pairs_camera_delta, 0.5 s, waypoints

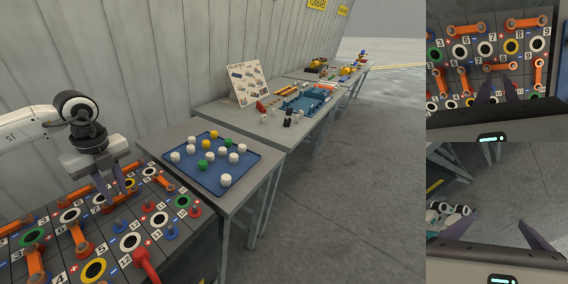R 492 101 315, 0 84 54, 99 -7 11, 128. L -271 148 484, 0 83 55, 64 -42 64, 29. Base. Camera 464, 0 -84 -54

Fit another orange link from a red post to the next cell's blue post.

R: position x=+0 y=+0 z=+0 rotation rx=+0.0 ry=+0.0 rz=-0.1 | L: position x=-93 y=+43 z=-67 rotation rx=-0.6 ry=-2.5 rz=-1.8 | base forward=+0 left=+0 turn_left=+0.0
